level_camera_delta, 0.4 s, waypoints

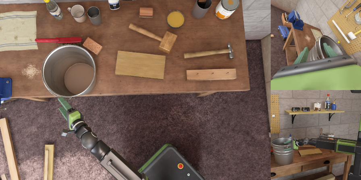R -376 1138 72, -65 39 65, 17 -76 63, 62. Camera 1406, 0 99 13, 100 1 0

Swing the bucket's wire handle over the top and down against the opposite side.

R537478441507490508500
